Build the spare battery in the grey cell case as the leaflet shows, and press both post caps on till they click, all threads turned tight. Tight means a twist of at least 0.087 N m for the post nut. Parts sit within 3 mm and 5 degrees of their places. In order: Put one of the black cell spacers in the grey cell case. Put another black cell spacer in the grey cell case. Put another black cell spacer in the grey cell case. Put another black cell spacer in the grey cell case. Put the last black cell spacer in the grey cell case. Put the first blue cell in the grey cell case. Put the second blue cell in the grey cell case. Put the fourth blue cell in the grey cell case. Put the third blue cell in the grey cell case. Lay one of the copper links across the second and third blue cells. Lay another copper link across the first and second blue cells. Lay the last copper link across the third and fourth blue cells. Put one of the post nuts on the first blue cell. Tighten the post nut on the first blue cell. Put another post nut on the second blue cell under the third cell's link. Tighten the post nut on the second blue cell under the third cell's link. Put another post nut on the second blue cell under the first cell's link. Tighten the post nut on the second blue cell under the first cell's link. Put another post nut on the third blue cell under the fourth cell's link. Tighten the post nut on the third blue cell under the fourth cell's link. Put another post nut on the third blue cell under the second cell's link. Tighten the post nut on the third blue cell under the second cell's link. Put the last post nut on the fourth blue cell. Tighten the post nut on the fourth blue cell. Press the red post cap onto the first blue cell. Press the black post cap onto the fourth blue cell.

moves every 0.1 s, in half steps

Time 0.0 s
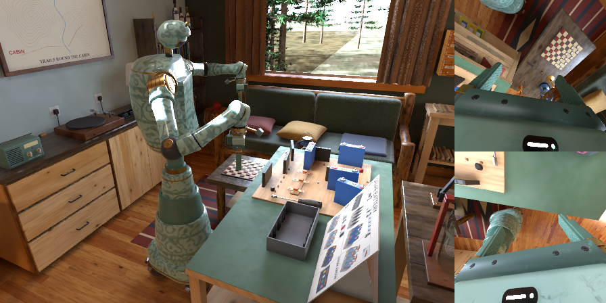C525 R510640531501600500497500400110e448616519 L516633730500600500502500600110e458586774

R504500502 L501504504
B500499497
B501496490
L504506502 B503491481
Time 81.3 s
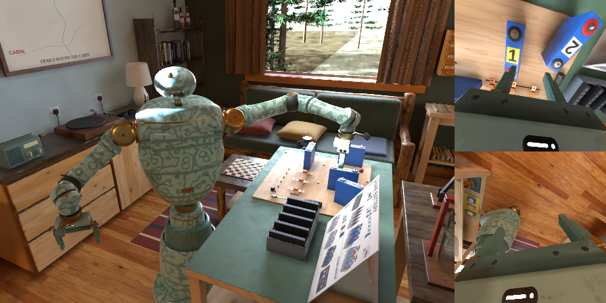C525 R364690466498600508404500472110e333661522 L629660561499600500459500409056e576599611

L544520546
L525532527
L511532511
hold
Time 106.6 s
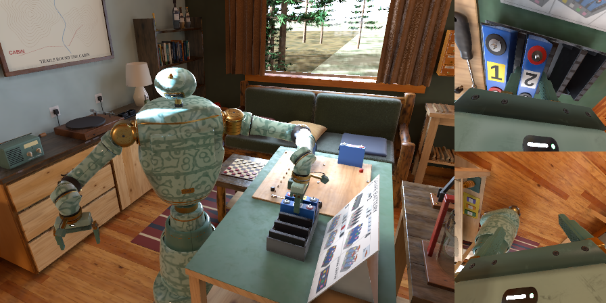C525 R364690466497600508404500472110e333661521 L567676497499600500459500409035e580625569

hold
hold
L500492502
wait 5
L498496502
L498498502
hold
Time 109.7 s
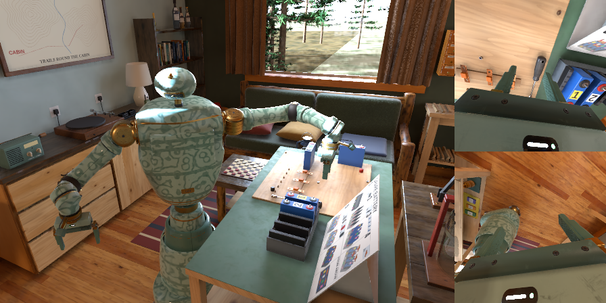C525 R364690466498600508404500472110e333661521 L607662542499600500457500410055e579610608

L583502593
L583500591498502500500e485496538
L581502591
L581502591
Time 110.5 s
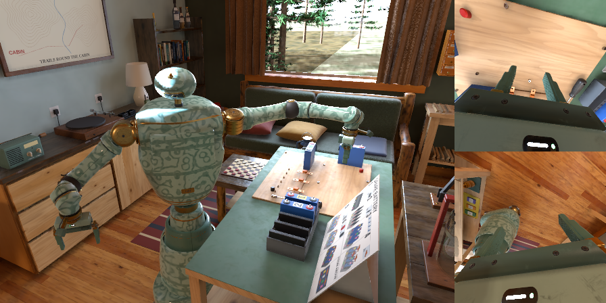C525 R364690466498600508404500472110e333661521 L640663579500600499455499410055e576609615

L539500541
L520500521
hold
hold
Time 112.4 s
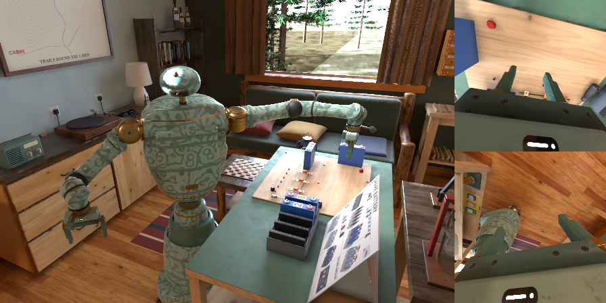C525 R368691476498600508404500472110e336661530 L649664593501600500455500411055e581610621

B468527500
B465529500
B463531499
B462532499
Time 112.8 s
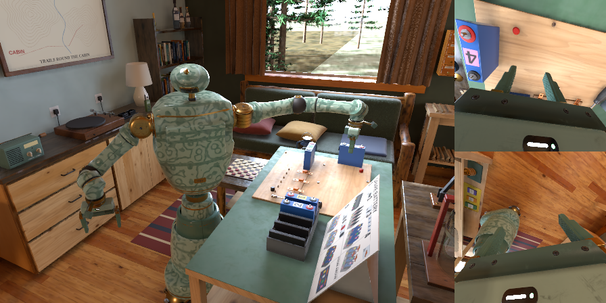C525 R377691491497600509404500472110e344661547 L657664607500600501455501411055e588610638

B462533498
B463530501
B466526502
B472523500
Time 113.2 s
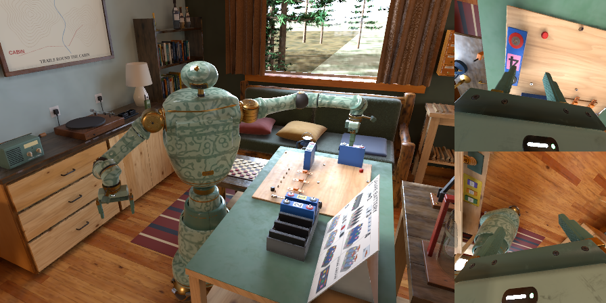C525 R384690511497600508404500472110e350660567 L664663629500600500455500410055e595609659

B476520499
B480517501
B485512503
B493507501
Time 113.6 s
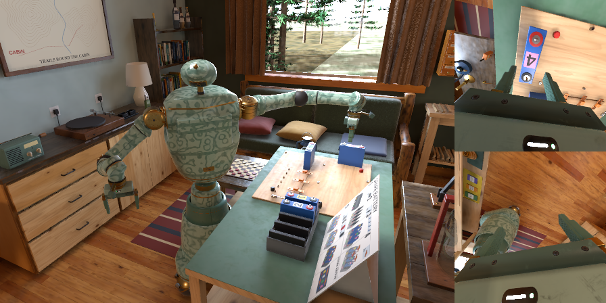C525 R387690520498600508404500472110e355660576 L667663638501600500455500411055e601610665

hold
hold
hold
hold
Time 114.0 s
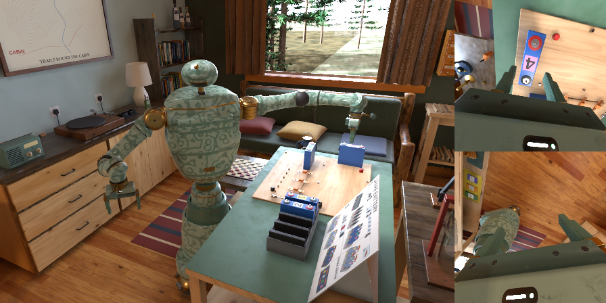C525 R387690520498600508404500472110e356660576 L667662637501600500455500411055e602610665

hold
L506506501
hold
hold
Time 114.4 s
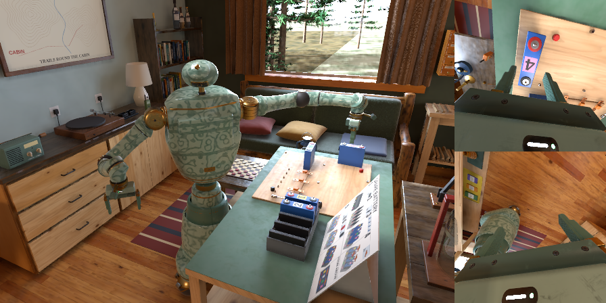C525 R387690519498600508404500472110e356660576 L667663636501600500455501411055e602610665

hold
hold
L514514504
R501500504 L520524505500500502500
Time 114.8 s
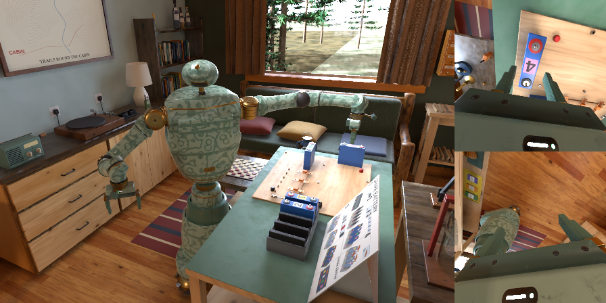C525 R387690520498600508404500472110e356660576 L668664636501600500455500411055e602611664

L518522502
hold
hold
hold
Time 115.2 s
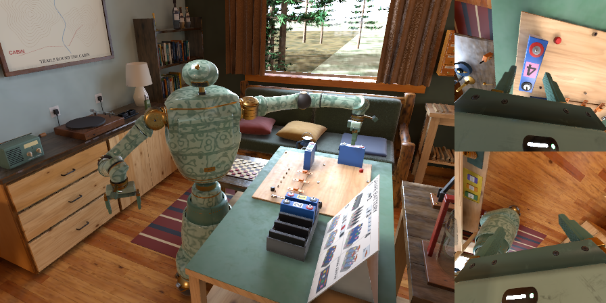C525 R387690520498600508404500472110e356660576 L669665636500600500455500411055e603612661

hold
hold
hold
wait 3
L507508505
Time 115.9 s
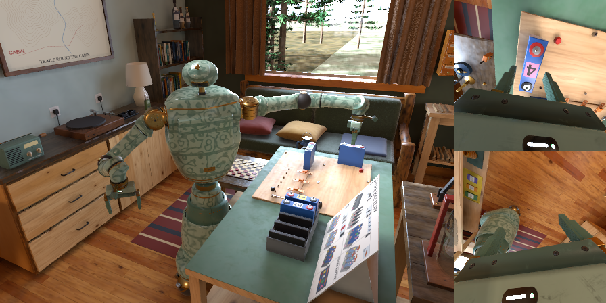C525 R388690520498600508404500472110e356660576 L669666636500600500455500411055e603612661

L509510505
L509510505
hold
L506506501
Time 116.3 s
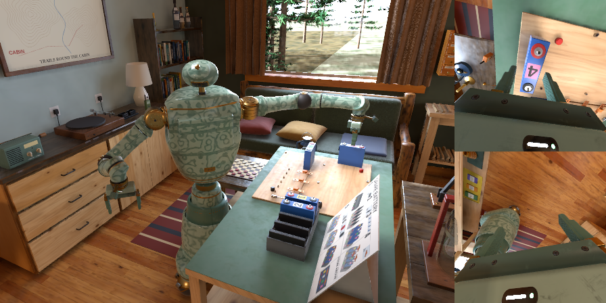C525 R388690520498600508404500472110e356660576 L670666637500600500455500411055e603612661

hold
L506510501
L502522498
L501534496
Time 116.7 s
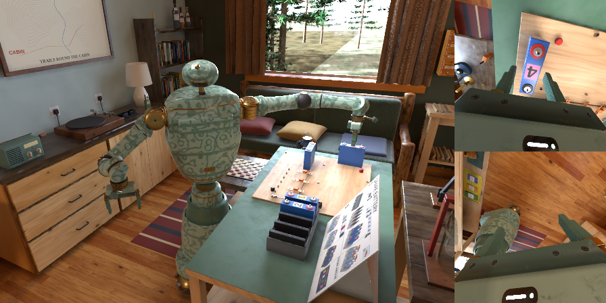C525 R388690520498600508404500472110e356660576 L670668636500600500455501411055e603612661

L502540498
L504538501
L506530503
L506522503
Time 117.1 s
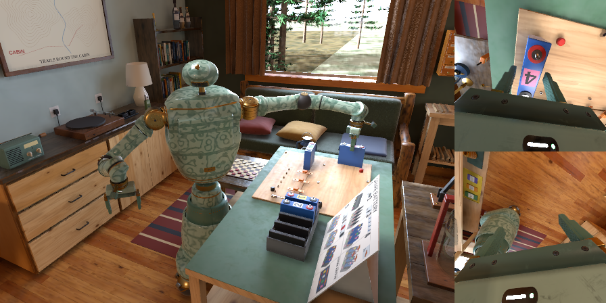C525 R388690520498600508404500472110e356660576 L669674636500600501455501411055e603613661

L506514503
hold
hold
L506506503500500502460
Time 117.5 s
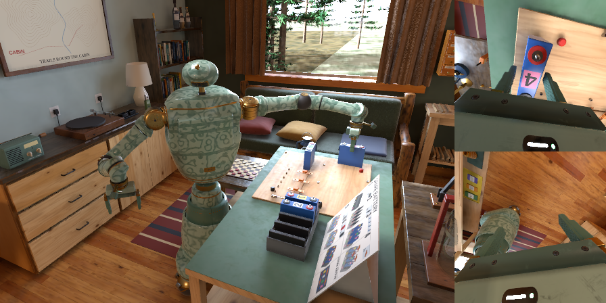C525 R388690520498600508404500472110e356660576 L669675636500600500455501411055e603613660

L506506503500500502460
L506506501500500500460
L506506503500500500490
L506506503498500500490
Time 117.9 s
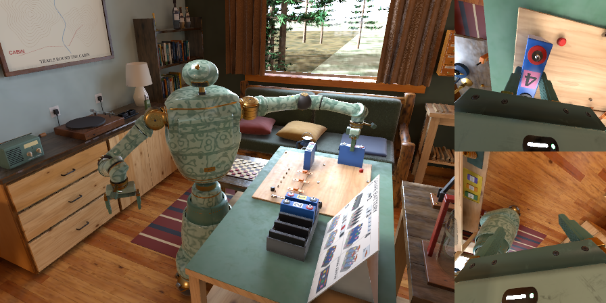C525 R388690520498600508404500472110e356660576 L669675636500600500455500411035e603613660

L506506503498500500490
hold
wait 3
L506480501
L502454498
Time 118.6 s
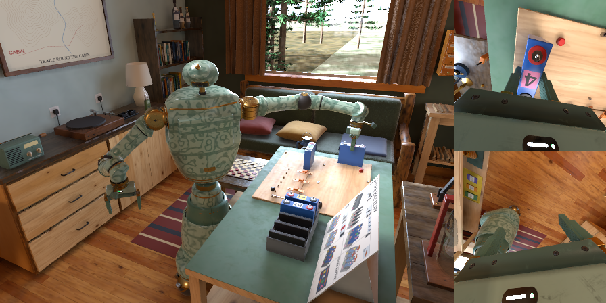C525 R388690520497600508404500472110e356660576 L669673636500600500455500411035e603613661

L495440489
L483440474
L467454445
L450466419
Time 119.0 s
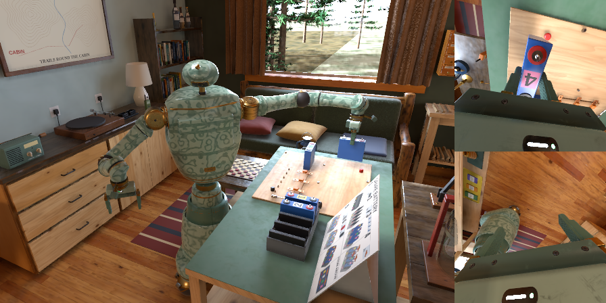C525 R388690520497600508404500472110e356660576 L664662627500600500455501411035e602610664

L440474404
L435472397
L433472395
L433474397500498502500
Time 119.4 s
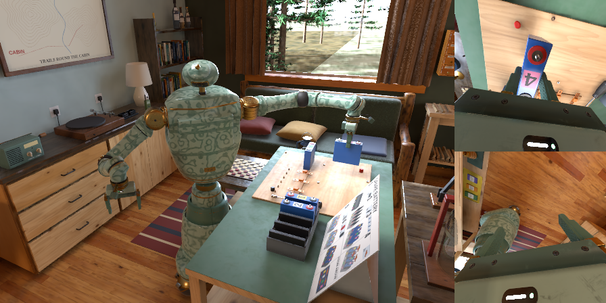C525 R388690520497600508404500472110e356660576 L650657606500600500456501410035e602610662

L431474394
L433476397
L433476395496500499500
L433474397
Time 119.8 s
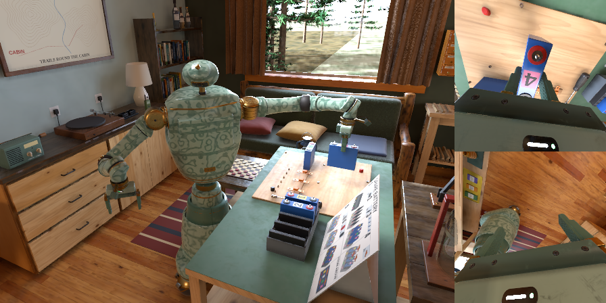C525 R388690520497600508404500472110e356660576 L636653583500600500457500410035e605613652

L431474396e508514408
L431476396498500502500e503504398
L431474394e496500389
L433474397e489498384
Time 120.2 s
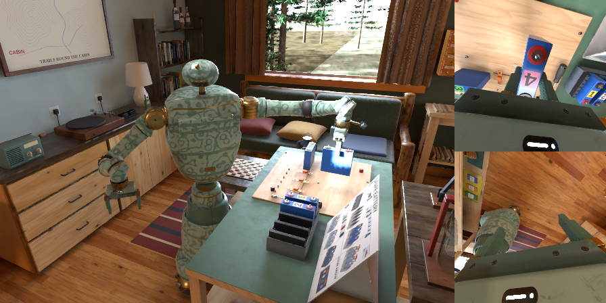C525 R388690520498600508404500472110e356660576 L621647561500600500457500410035e606615634

L433474397498498500500e481490383
L433474397e473482382
L434474401e465476383
L439476409500500502500e456474385
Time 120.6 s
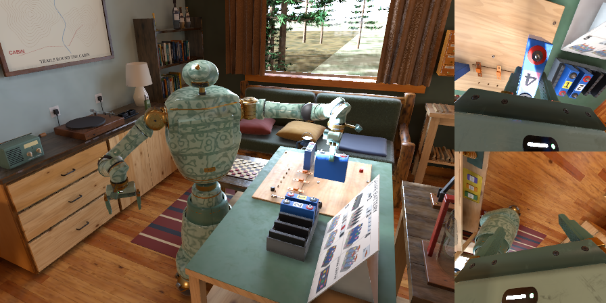C525 R388690520498600508404500472110e356660576 L607643539500600500458500409035e602613613

L452480431e457476408
L467484455e464480433
L486490480e474488454
Le482490469
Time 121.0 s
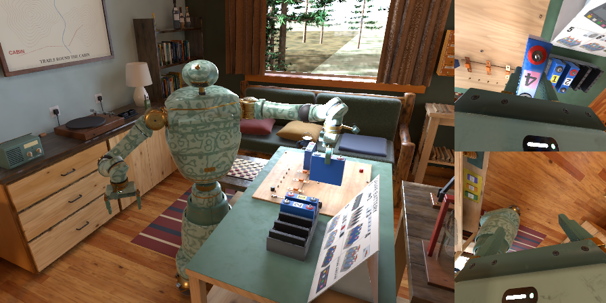C525 R388690520498600508404500472110e356660576 L601640530500600500458500409035e597611602

hold
hold
hold
L499496504
L497496506
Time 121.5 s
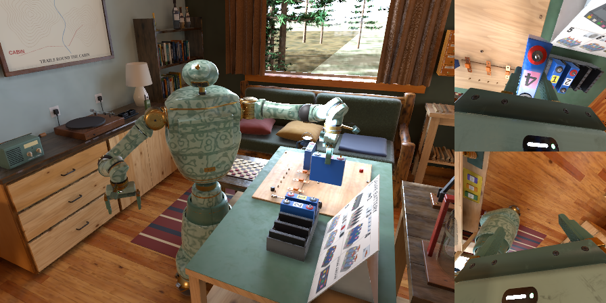C525 R388690520498600508404500472110e356660576 L601641530500600500458500409035e597611602

L495494505
hold
hold
hold
hold
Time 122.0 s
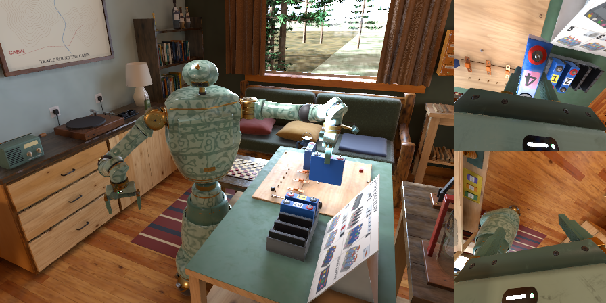C525 R388690520498600508404500472110e356660576 L601640530500600500458500409035e597611602

B502497500
B505493500
B509489500
L498496502 B512484500
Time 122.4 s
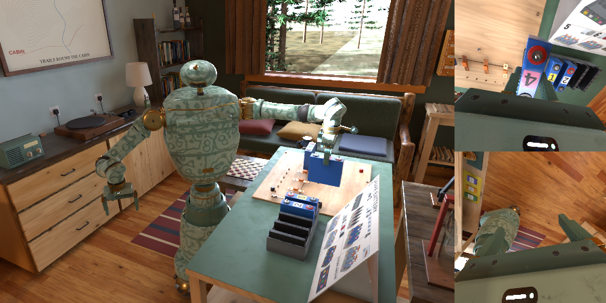C525 R385690516498600508404500472110e354660573 L598640527500600500458500409035e595611599

B514480500
B517477501
B520475502
B522470500
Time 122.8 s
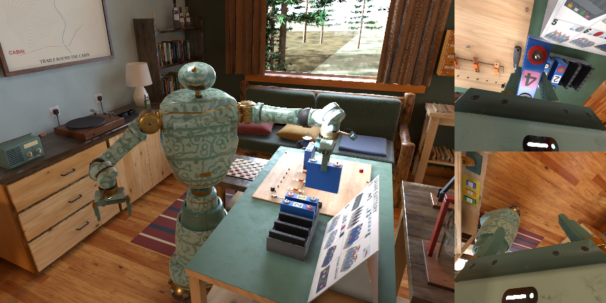C525 R379690506497600508404499472110e346661565 L592641517499600500458499409035e588610591

B524467499
B525466500
B527464500
L499492508 B527463500
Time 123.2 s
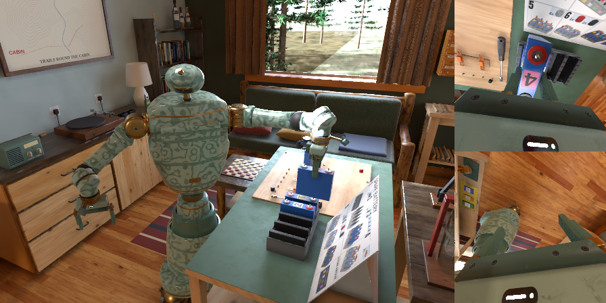C525 R367690492497600508404500472110e335661552 L581641502499600500458500409035e578610577

B527463500
B527463501
B527464501
B526467500
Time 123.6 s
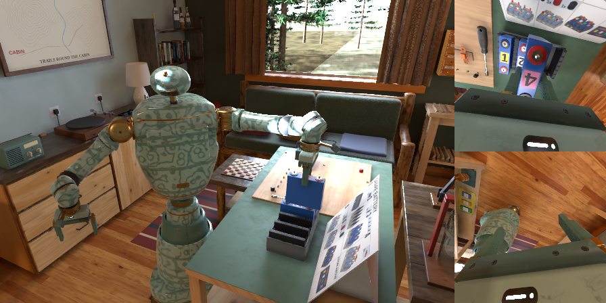C525 R356691476497600509404500472110e325661534 L569642487499600500458500409035e564610559

L499490506 B524469500
B521471500
B519474500
B517478500
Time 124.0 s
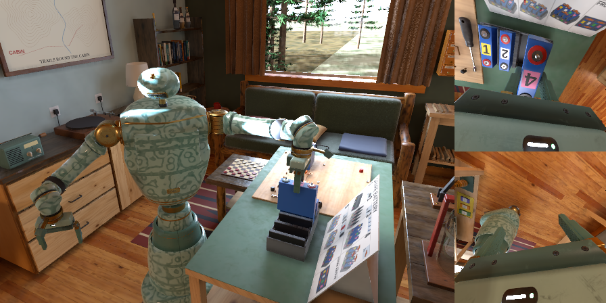C525 R347691465498600508404500472110e316661522 L560641476500600500458500409035e555610546

B514482500
B510486500
B507490500
B504494500
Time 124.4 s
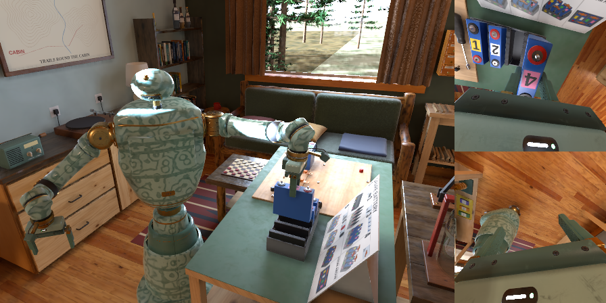C525 R342690460498600508404500472110e311661516 L556641471500600500458500409035e550610540

hold
hold
hold
L496516501
